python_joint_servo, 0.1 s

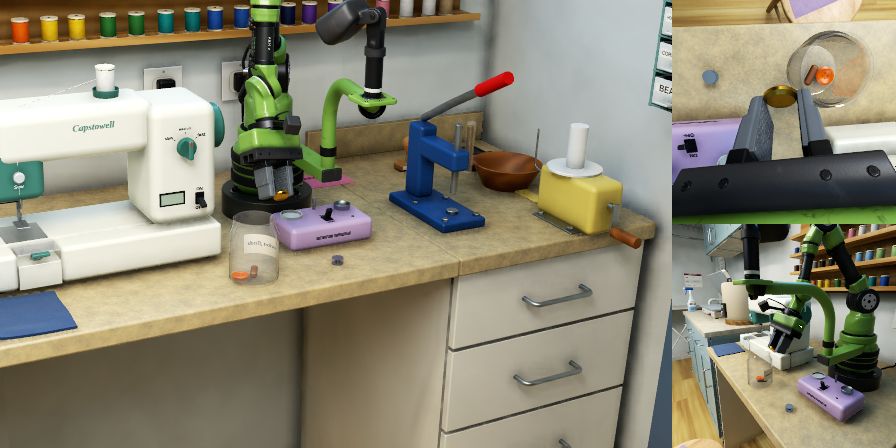R joints -62 28 143 146 22 -14, 108 256 139, 7 46 -89, 98 12 14, 26. Camera 904 1867 781, -46 -81 -36, -88 48 4
arm.servo_j([-1.074, 0.489, 2.490, 2.550, 0.383, -0.238])
arm.gripper.move(0.026)

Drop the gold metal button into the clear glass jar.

arm.servo_j([-1.053, 0.509, 2.503, 2.644, 0.531, -0.246])
arm.gripper.move(0.000)
